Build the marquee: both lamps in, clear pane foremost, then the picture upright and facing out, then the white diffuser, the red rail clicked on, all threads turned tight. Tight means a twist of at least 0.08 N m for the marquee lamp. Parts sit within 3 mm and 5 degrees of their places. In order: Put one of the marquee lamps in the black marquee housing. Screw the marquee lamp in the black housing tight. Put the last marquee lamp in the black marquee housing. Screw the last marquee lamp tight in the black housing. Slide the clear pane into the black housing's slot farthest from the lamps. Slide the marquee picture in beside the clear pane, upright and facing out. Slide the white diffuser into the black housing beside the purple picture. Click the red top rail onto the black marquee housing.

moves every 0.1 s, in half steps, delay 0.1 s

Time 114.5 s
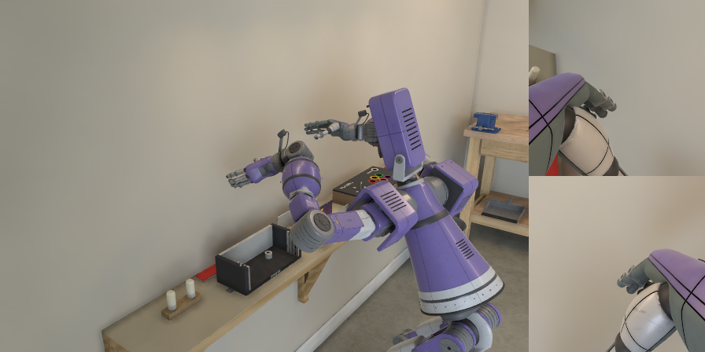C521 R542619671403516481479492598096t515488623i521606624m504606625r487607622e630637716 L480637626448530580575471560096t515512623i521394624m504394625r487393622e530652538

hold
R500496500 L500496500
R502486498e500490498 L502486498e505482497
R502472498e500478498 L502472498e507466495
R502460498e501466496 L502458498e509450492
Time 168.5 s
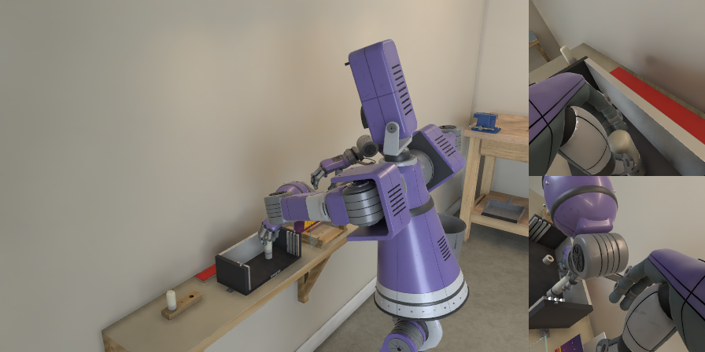C521 R552670661465593514408469476044t515517624i524576625m506576625r490540566e664628664 L499714640480597516583507556024t515474625i524435625m507436626r490459565e510652577

Lt500491498m500502498
Lt501483496i499504498m499505497r500500497
Lt502477494i499508497m499509496
Lt502480494i499509497r500500497
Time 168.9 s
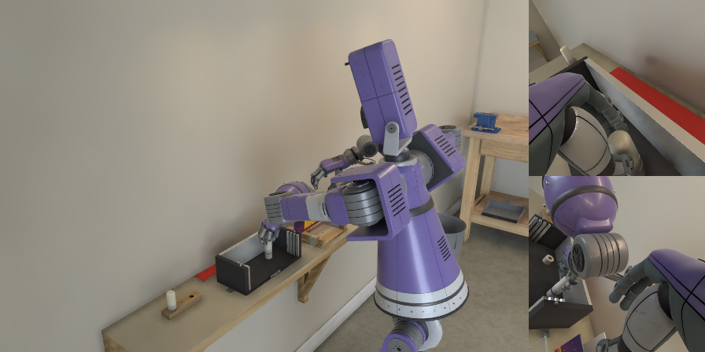C521 R552670661465593514408469476044t515517624i524576625m506576625r490540566e664628664 L499714640480597516583507556021t515471624i523435625m506436625r490459564e510652577

L498498498496518503500r500500497e489488494
L498498498491542508500
L498500500486568513500r500500497
L498500500483590516500t501481494r500499497e452464463
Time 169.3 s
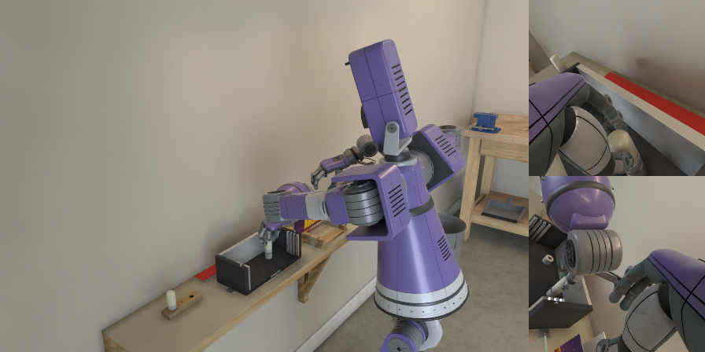C521 R552670661465593514408469476044t515517624i524576625m506576625r490540566e664628664 L499714641480597516592513536020t516471624i524436625m506437625r490459560e505649574

L498498498481598518500
L496500501479600518500e450450453
L496500501479600518500t500483495i498510497m500510496r500499498
L496500501479602518500e459444449
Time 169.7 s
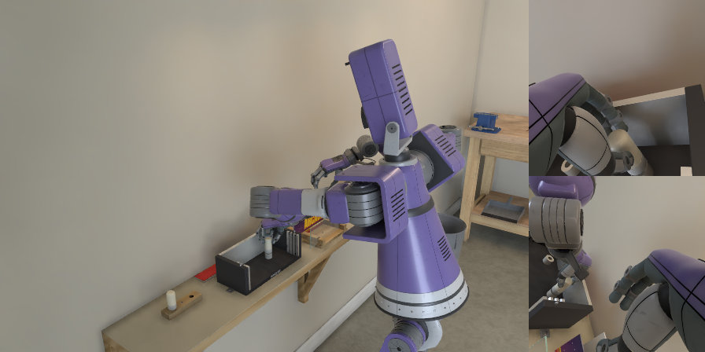C521 R552670661465593514408469476044t515517624i524576625m506576625r490540566e664628664 L499714640480597516590525463020t516470624i524435625m506436625r490458558e495639564

L496500501479602518500
L496500501479602518500e469458447
L498500500479604518500e474468450
L498500502481602518500
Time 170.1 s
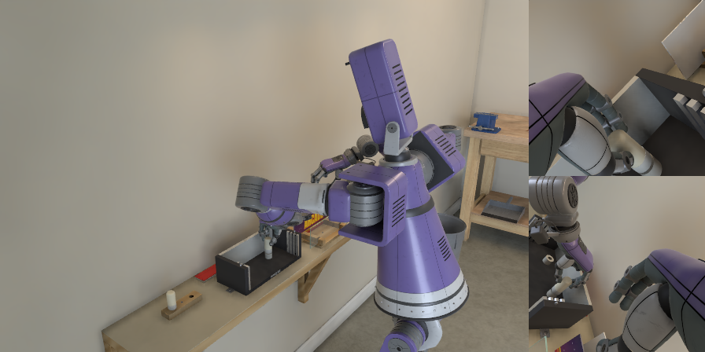C521 R552670661465593514408469476044t515517624i524576625m506576625r490540566e664628664 L499714640480597516534522409020t516470624i523435625m506436626r490458556e488629553

L498500502481602516500
L500500502481602516500t499482495r500499499
L500498502481602518500
L501498504479604518500e539468564
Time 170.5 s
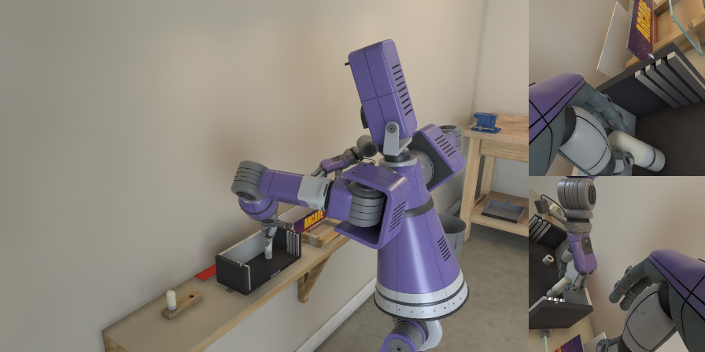C521 R552670661465593514408469476044t515517624i524576625m506576625r490540566e664628664 L499714640480597517460508409019t516471624i523437625m506437625r490457556e492616560

L501498504479604518500e528508549
L500498500477602519500t497479493i499506498m500507496e520540539
L500498500477602519500e522558540
L500498500479600518500t494479493m501505498e534566546
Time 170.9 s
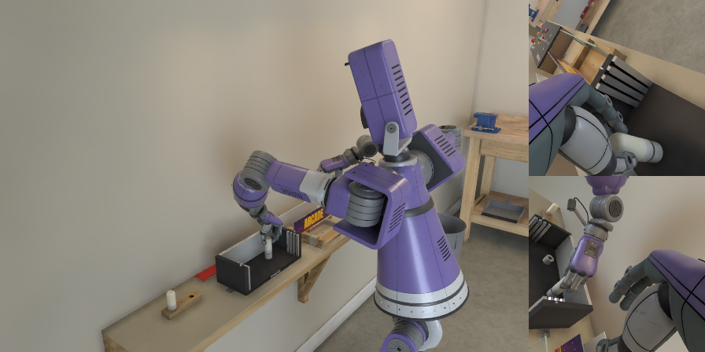C521 R552670661465593514408469476044t515517624i524576625m506576625r490540566e664628664 L499714641481597517408488463019t519472625i523436625m505439624r490457555e497623570

L502500498481590518500e542564549
L502500498485572515500t491481494i499510498e543550544
L502502498487546509500
Lt490482494m500509496
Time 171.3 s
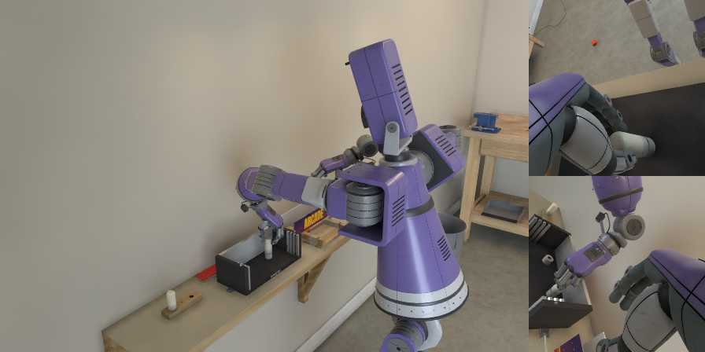C521 R552670661465593514408469476044t515517624i524576625m506576625r490540566e664628664 L499714640481597517406477524020t520471624i523436625m506436625r490457555e505633578

hold
Li500507498m500510496
Lt493485495i500506498m500509497
L501498504t496493498i500502499m500504498
L501494504t500501500i499499500m500499500e493500495
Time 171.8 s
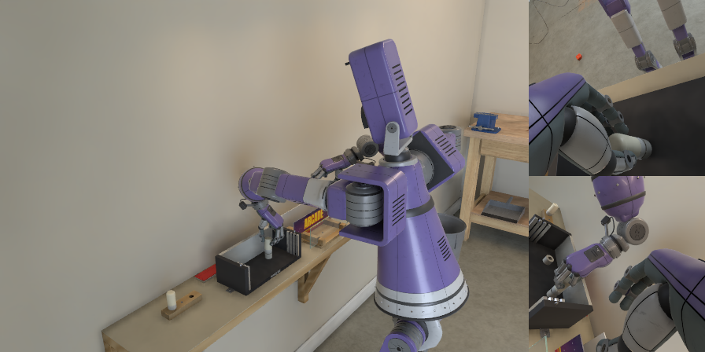C521 R552670661465593514408469476044t515517624i524576625m506576625r490540566e664628664 L499714640481597516407477528020t519471624i524437625m506436625r490457555e506634579

L501486504i499499500m500499500e490496492
L502478502t500502500i499499500m500498500e490490492
L500480502t499502500i500498500m500498500
Lt500505500i500496500m500496500r500500501
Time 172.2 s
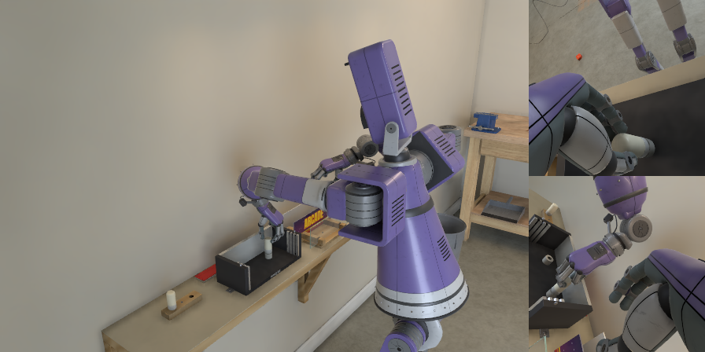C521 R552670661465593514408469476044t515517624i524576625m506576625r490540566e664628664 L499710640480597516407476528025t519473625i523434625m506433625r490457555e504632577

Lt498506500i500493500m500495500r500502505
Lt497504500i500495500r500501505
L502500500t497500500i501500500m501500500r500501505
L502500500502492500500t498500500i501501500m501500500r500501505
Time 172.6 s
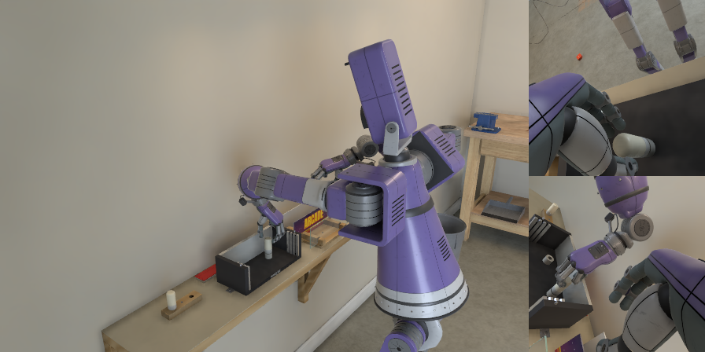C521 R552670661465593514408469476044t515517624i524576625m506576625r490540566e664628664 L499710640480597516407476528035t516478625i523428625m506429625r490458560e504633578

L500500500505480497500r500501505
L498500500511452492500t499500500r500501504
L498500500516420487500r500501502
L500498498521402482500
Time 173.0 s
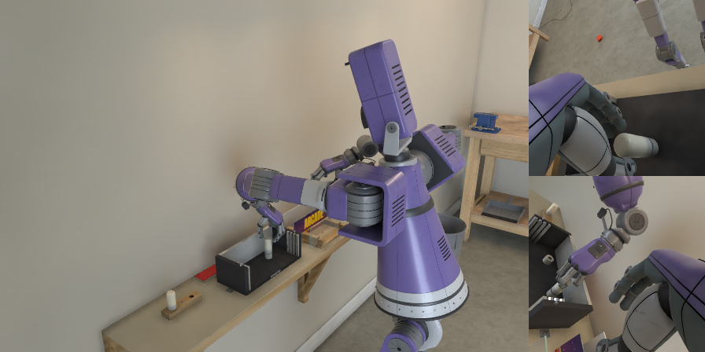C521 R552670661465593514408469476044t515517624i524576625m506576625r490540566e664628664 L499711641479596516402480492034t515478625i524429625m507429625r490459566e496630569

L500498498523394481500
L502506498519414484500
L502520500514442487500
L500522500509468492500
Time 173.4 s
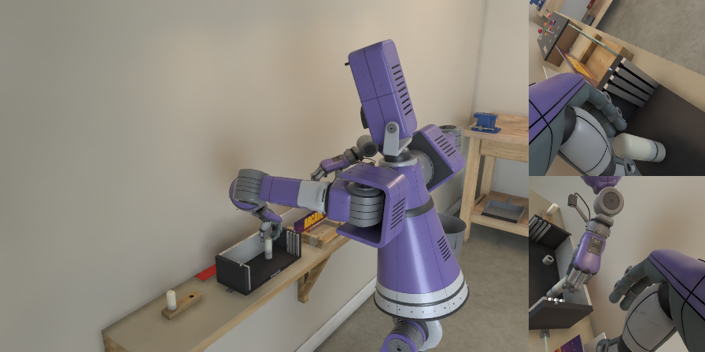C521 R552670661465593514408469476044t515517624i524576625m506576625r490540566e664628664 L499712640480597516425496434034t515478625i524429625m507429625r490460566e489626556

hold
L500502500
hold
hold
hold
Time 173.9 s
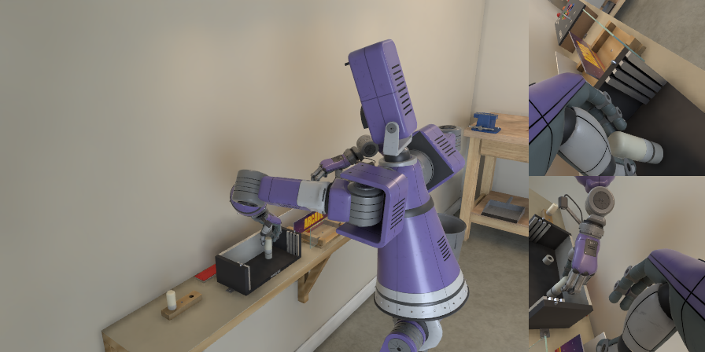C521 R552670661465593514408469476044t515517624i524576625m506576625r490540566e664628664 L499714640481597517429498430034t515478625i524429625m507429625r490460566e489626555

Lt500496500i500503500m500504500
Lt500494500i500505500m500505500
Li500505500m500506500
Lt500495500i500505500m500506500
Lt500500499i500505500m500506500
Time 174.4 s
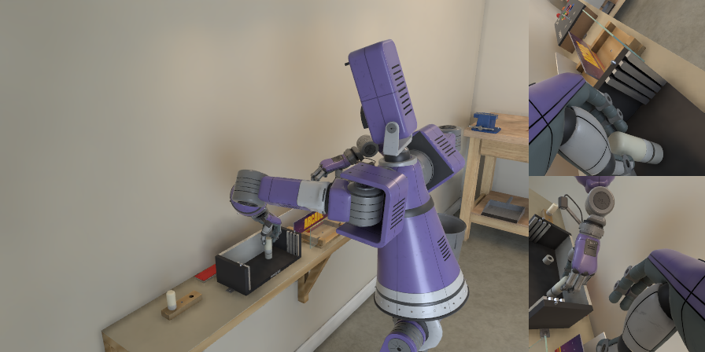C521 R552670661465593514408469476044t515517624i524576625m506576625r490540566e664628664 L499714640481597517429498430024t515473625i524434625m507434626r490460566e489626555

Li500505500m500501500
Lt500493498i499502499m500503498
Lt501483496i499505498m499507497r500500498
Lt502477494i498508497m499510496r500500497
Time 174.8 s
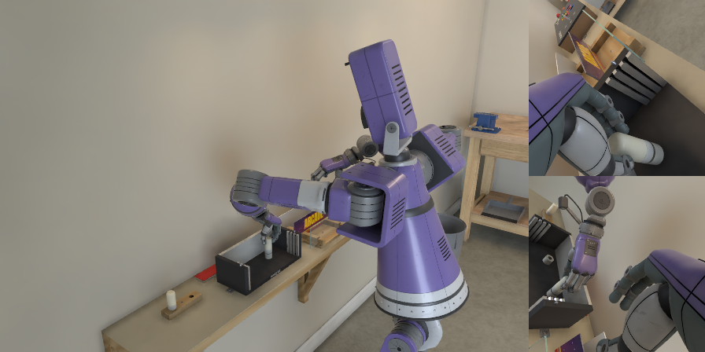C521 R552670661465593514408469476044t515517624i524576625m506576625r490540566e664628664 L499714640481597517429498430021t515472624i524436625m506436625r490460565e489626555

Lt502483496i499507498m499508497r500500497
L500500500498504502500r500500497
L500500502495518505500r500500497
L500500502491538506500r500500497
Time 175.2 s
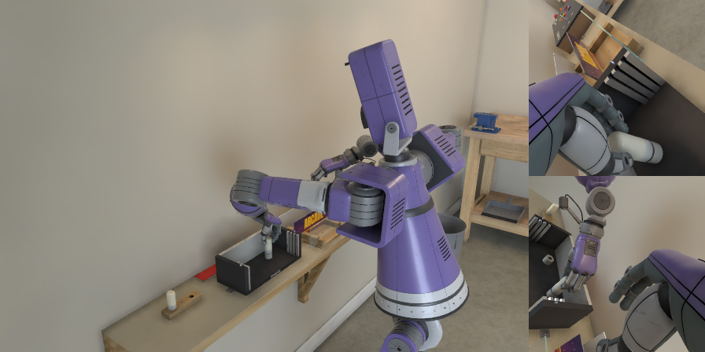C521 R552670661465593514408469476044t515517624i524576625m506576625r490540566e664628664 L499714640480597516425495434020t516471624i524436625m506436625r490460561e489627556

L500500500487558509500
L500500500486572513500t499484495r500499497
L502500500485580515500t496483494i498510497m501508496
L502500500484576513500t494481493i498511496m501508496r500499498
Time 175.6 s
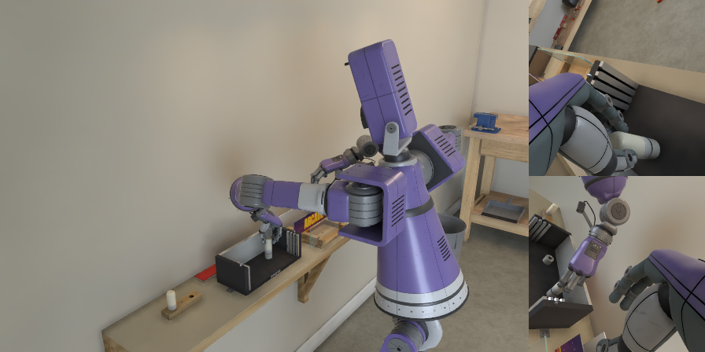C521 R552670661465593514408469476044t515517624i524576625m506576625r490540566e664628664 L499714640480597517403484480018t522470624i524436625m505437625r490459558e494633565

L500500500486566511500t492479493i498511497m501510496r500499498
L498500502490552510500t490479492
L499498504493530507500i499508498r500499499
Lt488480492m500512495r500499499
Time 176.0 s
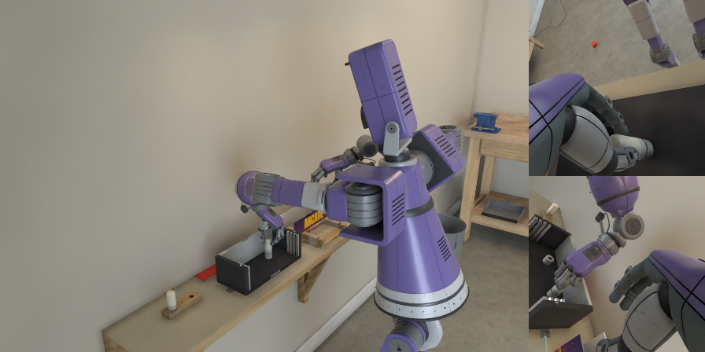C521 R552670661465593514408469476044t515517624i524576625m506576625r490540566e664628664 L499714640481597517404478518016t523468624i523439625m506436625r490458556e502635575

Lt487481493
hold
Lt491487496i500505499m500509497
L499496506t497496499i500501500m500503499
L499492506t500501500i500499500m500499500
L499482506i499498500m500498500
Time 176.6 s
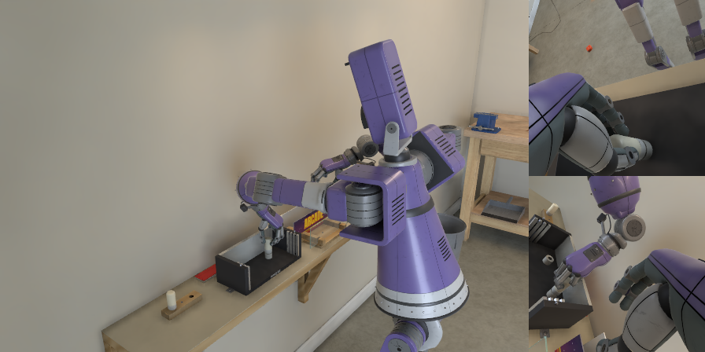C521 R552670661465593514408469476044t515517624i524576625m506576625r490540566e664628664 L499714640481597516404478519017t524469624i524438625m507436626r490457555e502635575

L499476504t499502500i499498500m500498500
L500484502t499502500i499499500m500498500
Lt498506500i500495500m500494500r500501502
L498500500t495507500i500493499r500501505
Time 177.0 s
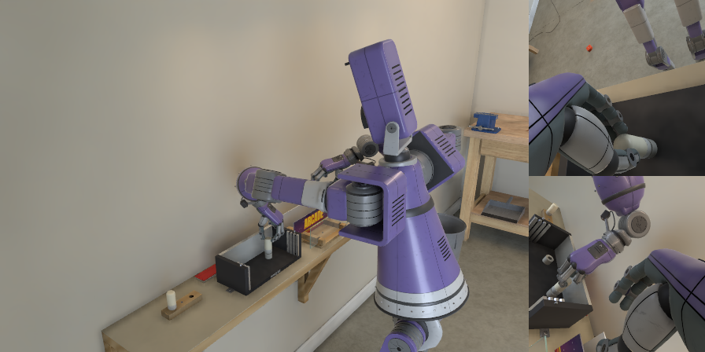C521 R552670661465593514408469476044t515517624i524576625m506576625r490540566e664628664 L499710640480597517404477519023t523472624i523435625m507433626r490457555e501633575

Lt494506500i501494500r500501506
Lt495503500r500501505
Lt496501500r500501505
L500498500502490498500r500501504
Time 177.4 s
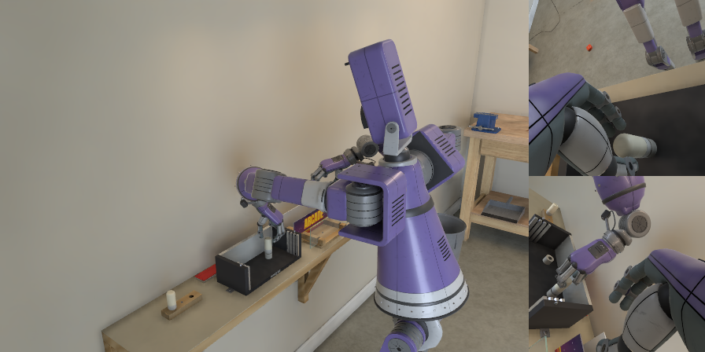C521 R552670661465593514408469476044t515517624i524576625m506576625r490540566e664628664 L499710640480597516404477518035t517478624i524428625m507428626r490459562e501633575

L500496500505478495500r500501503
L500494500509462494500e471482465
L500492498511446492500r500500501
L500490498514430487500
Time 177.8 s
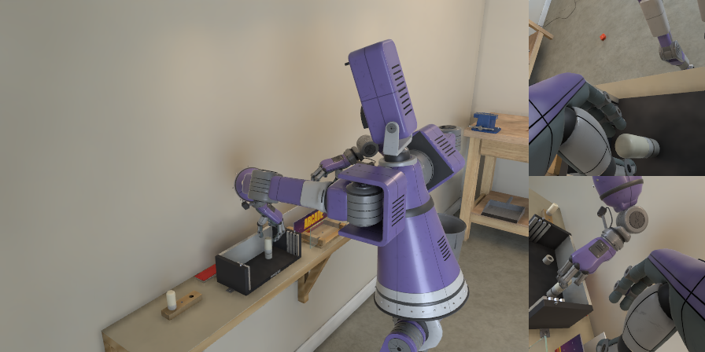C521 R552670661465593514408469476044t515517624i524576625m506576625r490540566e664628664 L499709640480596517402480496036t515478624i524428625m507428626r490460565e495629567

L500490498517418484500
L500488500519410484500
L502486500519408484500
L502490500516426487500
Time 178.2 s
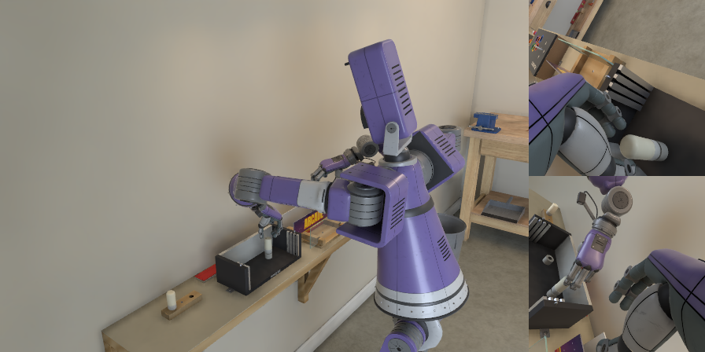C521 R552670661465593514408469476044t515517624i524576625m506576625r490540566e664628664 L499707640480597516423494437036t515478624i524428625m507428626r490460566e489621555

L500494500511454492500
L500496502507470495500
L500496502505478497500
L500498500505478497500
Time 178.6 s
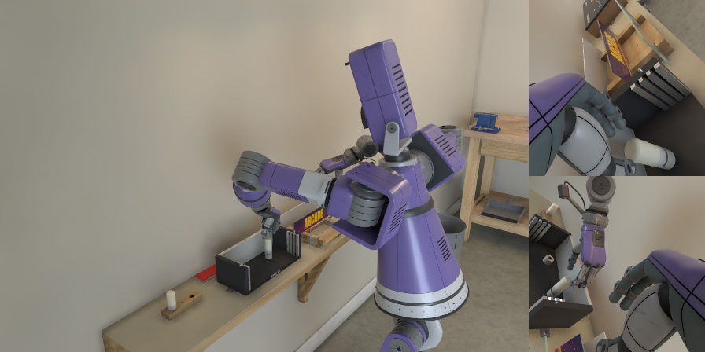C521 R552670661465593514408469476044t515517624i524576625m506576625r490540566e664628664 L499706640480597516448504415036t515478624i524428625m507428626r490460566e491611557

L500498500505478495500
L500496502505478495500e513480514
L500496500505478497500e507486507
L500496500507466495500e505490503
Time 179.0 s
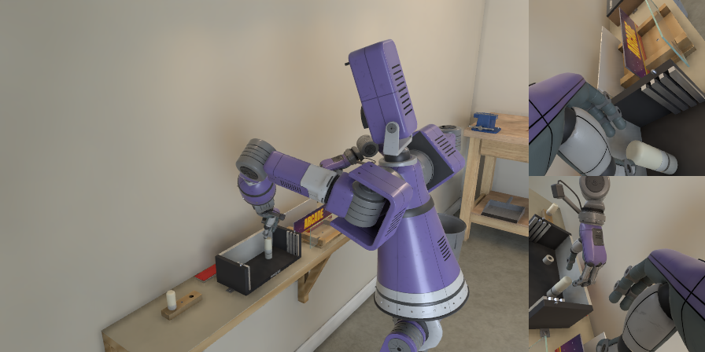C521 R552670661465593514408469476044t515517624i524576625m506576625r490540566e664628664 L499705640481597517463509407036t515478624i524428625m507428626r490460566e494606560

L500494500512440489500e503496504
L498478502514418489500e500498498
L498454500511408492500e499496496
L489436488509412494500e488506482
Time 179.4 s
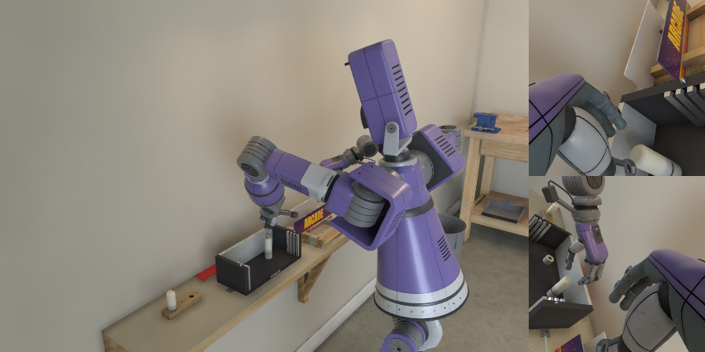C521 R552670661465593514408469476044t515517624i524576625m506576625r490540566e664628664 L499701641479596516512519402036t515478624i524428625m507428626r490460566e494605560

L466440464511424496500e470524453
L443454440515436495500e457542425
L424468423520448496500e459538406
L413482413522456496500e466528399
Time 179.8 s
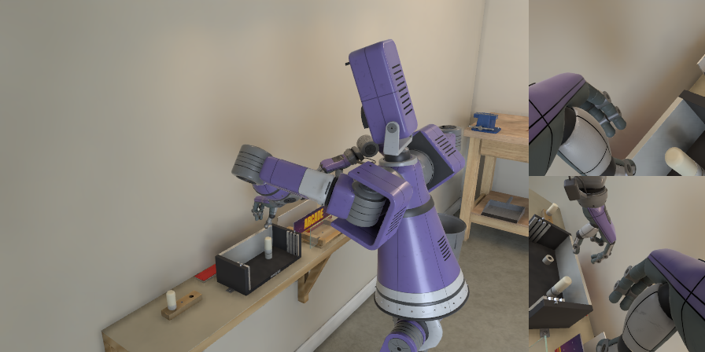C521 R552670661465593514408469476044t515517624i524576625m506576625r490540566e664628664 L491690631475596513560525424036t515478624i524428625m507428626r490460566e486612545

L413486413524460497500
L415492413522462496500e481536394
L413490413520462496500
L411494412515462495500
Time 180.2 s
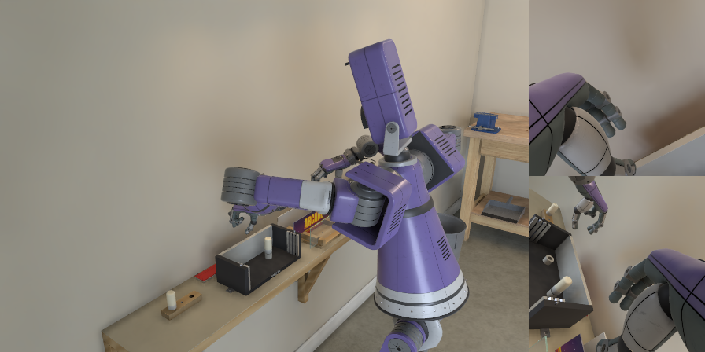C521 R552670661465593514408469476044t515517624i524576625m506576625r490540566e664628664 L471687612473594521580533451036t515478624i524428625m507428626r490460566e482618522

L414498415513462493500e507510421
L413502413513462491500e510506429
L414506415510464488500e512504436
L411510414507462486500e511506445
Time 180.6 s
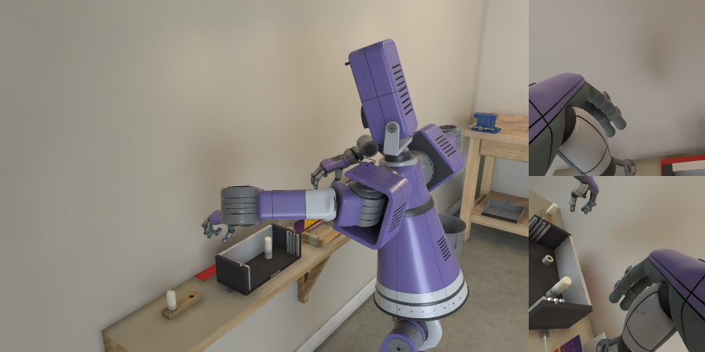C521 R552670661465593514408469476044t515517624i524576625m506576625r490540566e664628664 L453687593473594522592532479036t515478624i524428625m507428626r490460566e484620506

L411508414506462487500e511504455
L414512415503464485500e509504465
L415518419503464485500e507506476
L422532426506464487500e502510491
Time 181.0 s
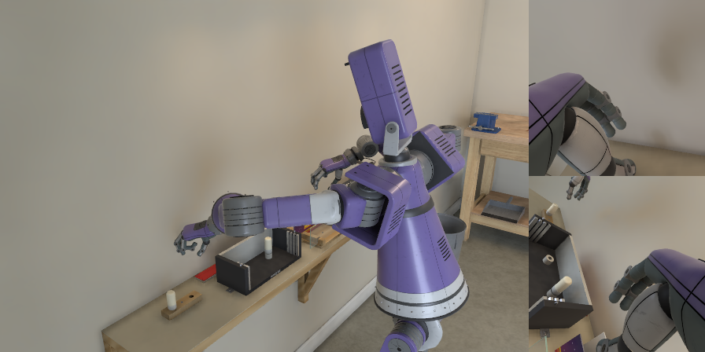C521 R552670661465593514408469476044t515517624i524576625m506576625r490540566e664628664 L434689574478596519598521506036t515478624i524428625m507428626r490460566e486621498

L439558441504468489500e496518511
L462574463501474494500e491526526
L480568484500482498500e490526531
L495552495500490500500e493520526
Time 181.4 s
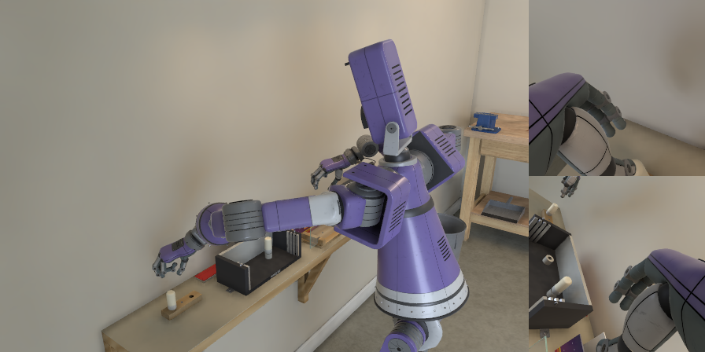C521 R552670661465593514408469476044t515517624i524576625m506576625r490540566e664628664 L422702563481597517595514528036t515478624i524428625m507428626r490460566e485626502

L500526498
hold
L502502500
hold
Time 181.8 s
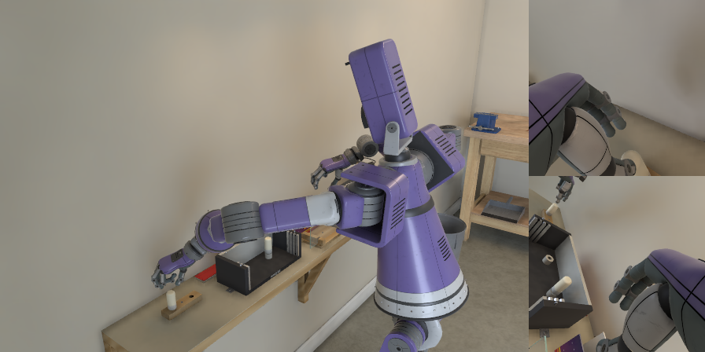C521 R552670661465593514408469476044t515517624i524576625m506576625r490540566e664628664 L422707563480597517594514531036t515478624i524428625m507428626r490460566e485627504

hold
L500518500t500502500i500499500m500498500
L500534500500498500500t500504500i500496500m500496500
L500536502
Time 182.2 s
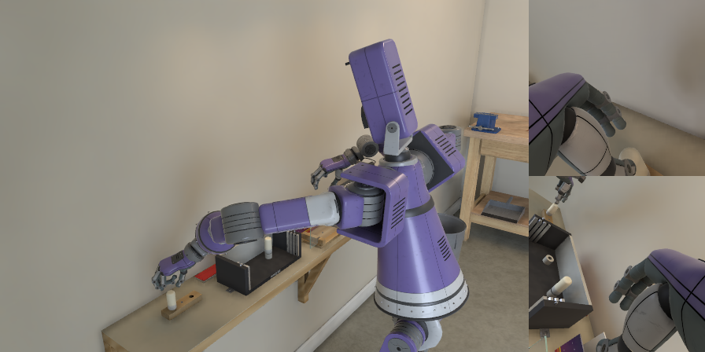C521 R552670661465593514408469476044t515517624i524576625m506576625r490540566e664628664 L422710563480597517594514531039t515480624i524426625m507426626r490460566e485629505

L500530502
L500526500
L500522500
L500514500
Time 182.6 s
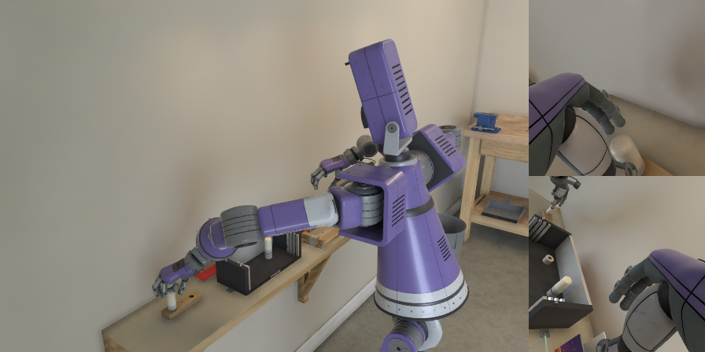C521 R552670661465593514408469476044t515517624i524576625m506576625r490540566e664628664 L422716563480597517594514532043t515482624i524424625m507424626r490460566e484632507

hold
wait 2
Lt500494500i500505500m500506500
hold
Li500505500m500506500
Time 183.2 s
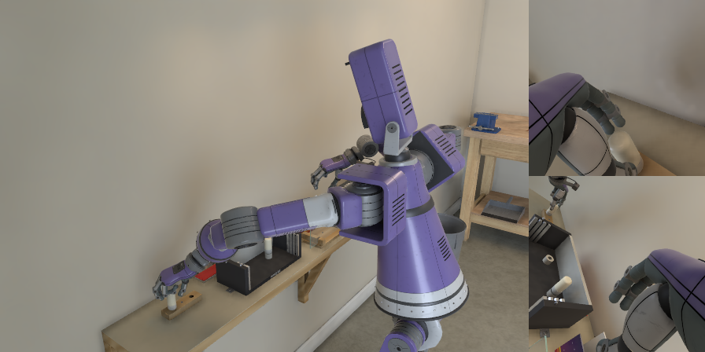C521 R552670661465593514408469476044t515517624i524576625m506576625r490540566e664628664 L422717563480597517594514532038t515480624i524426625m507427626r490460566e484632507

Lt500496500i500505500m500506500
Lt500497500i500505500m500506500
Lt500497500i500505500m500506499
Lt500496500i500505500m500506499
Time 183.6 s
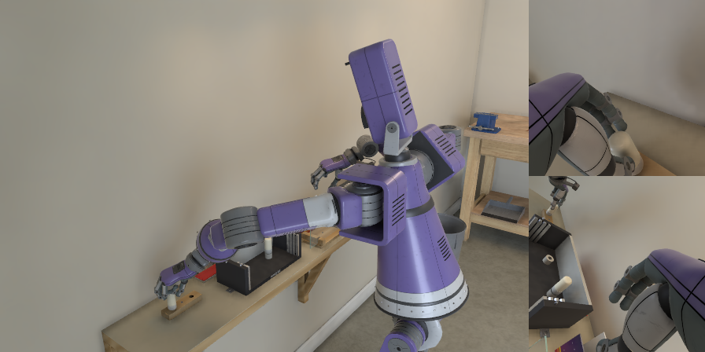C521 R552670661465593514408469476044t515517624i524576625m506576625r490540566e664628664 L422717563480597517594514532026t515475624i524433625m507435626r490460566e484632507

Lt500496500i500505500m500506500
Lt500501500i500506500m499500500
Lt500498499i499501499m500501499
Lt500491498i499502499m500504498r500500499
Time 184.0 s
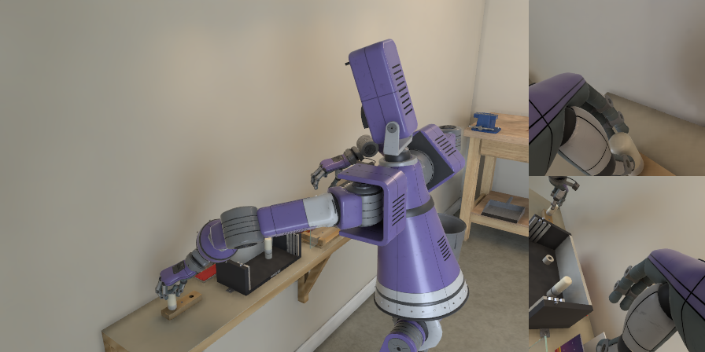C521 R552670661465593514408469476044t515517624i524576625m506576625r490540566e664628664 L422717563480597517594514532023t515475625i524438626m506437626r490460566e484632507

Lt501485497i499504499m500506498r500500497
L500488500t501488497
L500468500i499505499r500500497
L500442500r500500497e505484475
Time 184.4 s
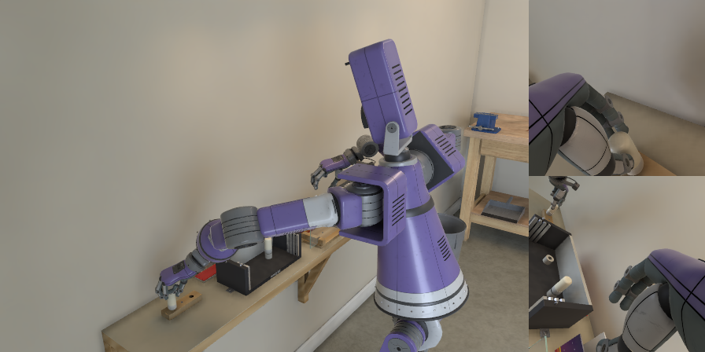C521 R552670661465593514408469476044t515517624i524576625m506576625r490540566e664628664 L422715563480597517594514532021t515473624i524437626m506437626r490460563e484631506

L500420500e507476466
L503404504i499506498r500500497e506466470
L507398507t501489497m500507497e507462474
L522408520t501487497r500499497e506466487
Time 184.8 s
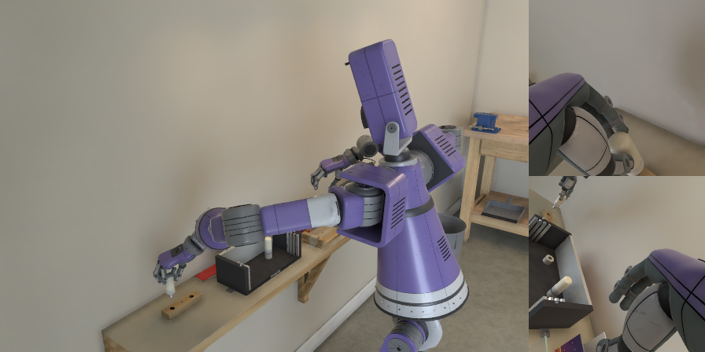C521 R552670661465593514408469476044t515517624i524576625m506576625r490540566e664628664 L423697563480597517594514532021t515473624i524437626m506438626r490460560e486624499

L543426540t501485496i499506498m499507497e499472506
L563456559m499507497r500499498e491480528
L573482569r500499498e488490543
L576494573e487494556
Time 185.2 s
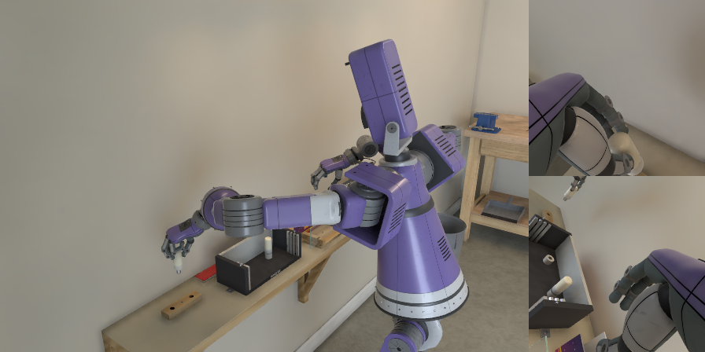C521 R552670661465593514408469476044t515517624i524576625m506576625r490540566e664628664 L433684573480597517594514532020t515473624i523437625m506438625r490458557e485620504

L575500571e488494562
L578504572e489498569
L576498573e492498575
L578500572e495498578
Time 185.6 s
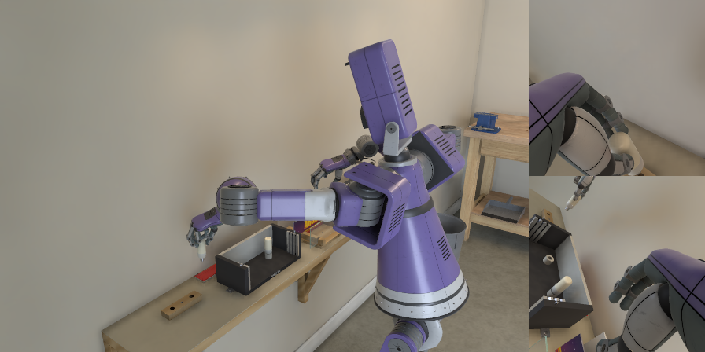C521 R552670661465593514408469476044t515517624i524576625m506576625r490540566e664628664 L450683589480596517594514532020t515473624i523437625m506438625r490458556e483619518

L580502574e500500584
L576500573e507502584
L576502573e511504587
L570520564e512514583
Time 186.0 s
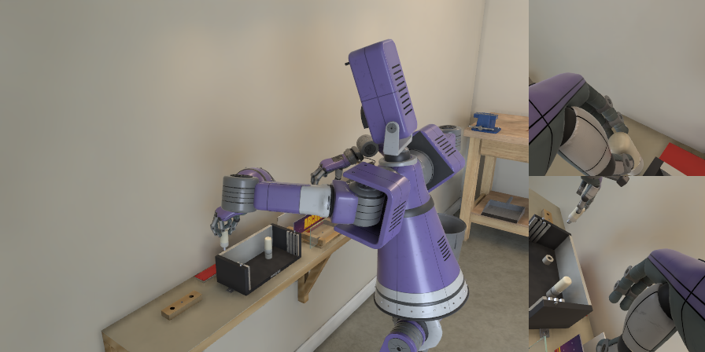C521 R552670661465593514408469476044t515517624i524576625m506576625r490540566e664628664 L467683605480596517594514532020t515473624i523437625m506438625r490458556e484620537

L560540555
L540562537
L520576520
L507578507e510542520
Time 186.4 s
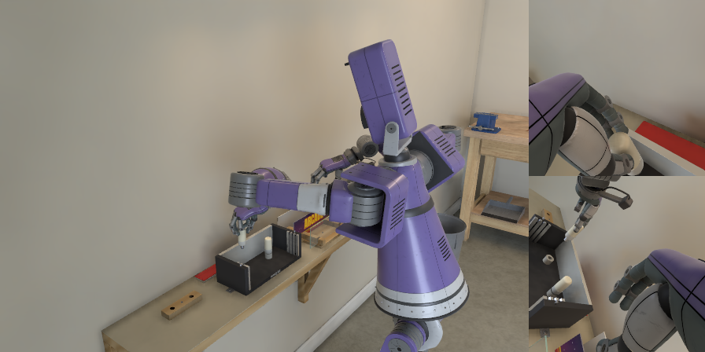C521 R552670661465593514408469476044t515517624i524576625m506576625r490540566e664628664 L478694615480597517594514532020t515473624i523437625m506438625r490458556e487628550

L502566502e509532513
L500544500
L500520498
hold
